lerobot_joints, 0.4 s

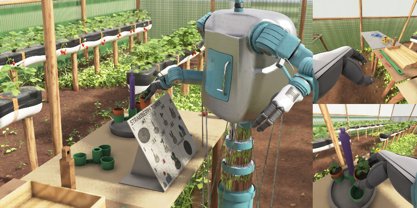R joints -28 13 5 134 -35 -82 123, 293 -426 918, 62 -17 -77, -26 -96 0, 49, tips 15 13 125, 21 78 125, 4 77 125. L joints -49 35 74 130 75 -61 48, 280 522 1111, 49 -41 -76, -65 -76 0, 53, tips 15 -13 124, 21 -81 125, 4 -81 125. Torso joints 394. Base. Camera 967 1467 1520, -34 -89 -30, -93 36 0
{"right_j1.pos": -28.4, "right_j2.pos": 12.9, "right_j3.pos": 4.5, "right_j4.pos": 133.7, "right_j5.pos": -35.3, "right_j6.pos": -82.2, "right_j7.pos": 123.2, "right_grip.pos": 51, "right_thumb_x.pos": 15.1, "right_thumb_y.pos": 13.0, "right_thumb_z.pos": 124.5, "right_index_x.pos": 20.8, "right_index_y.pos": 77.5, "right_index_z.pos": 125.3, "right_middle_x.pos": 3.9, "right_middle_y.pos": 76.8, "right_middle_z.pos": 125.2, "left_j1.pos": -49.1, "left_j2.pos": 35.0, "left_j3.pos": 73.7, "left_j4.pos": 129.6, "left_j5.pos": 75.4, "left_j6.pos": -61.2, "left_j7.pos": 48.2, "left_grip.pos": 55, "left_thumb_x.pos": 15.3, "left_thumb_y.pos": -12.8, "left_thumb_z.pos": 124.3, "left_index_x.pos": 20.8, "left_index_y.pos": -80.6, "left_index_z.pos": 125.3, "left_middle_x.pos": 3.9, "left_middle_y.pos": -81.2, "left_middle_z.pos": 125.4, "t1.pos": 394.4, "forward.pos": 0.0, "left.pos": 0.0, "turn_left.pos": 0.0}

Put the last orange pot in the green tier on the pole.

{"right_j1.pos": -25.0, "right_j2.pos": 12.7, "right_j3.pos": -0.2, "right_j4.pos": 129.8, "right_j5.pos": -38.5, "right_j6.pos": -83.3, "right_j7.pos": 125.7, "right_grip.pos": 36, "right_thumb_x.pos": 16.1, "right_thumb_y.pos": 24.3, "right_thumb_z.pos": 123.5, "right_index_x.pos": 20.4, "right_index_y.pos": 69.4, "right_index_z.pos": 124.2, "right_middle_x.pos": 4.2, "right_middle_y.pos": 73.0, "right_middle_z.pos": 124.4, "left_j1.pos": -49.1, "left_j2.pos": 34.9, "left_j3.pos": 73.6, "left_j4.pos": 129.6, "left_j5.pos": 75.3, "left_j6.pos": -61.2, "left_j7.pos": 48.2, "left_grip.pos": 56, "left_thumb_x.pos": 15.4, "left_thumb_y.pos": -12.6, "left_thumb_z.pos": 124.3, "left_index_x.pos": 20.8, "left_index_y.pos": -80.9, "left_index_z.pos": 125.3, "left_middle_x.pos": 3.9, "left_middle_y.pos": -81.3, "left_middle_z.pos": 125.4, "t1.pos": 395.2, "forward.pos": 0.0, "left.pos": 0.0, "turn_left.pos": 0.0}
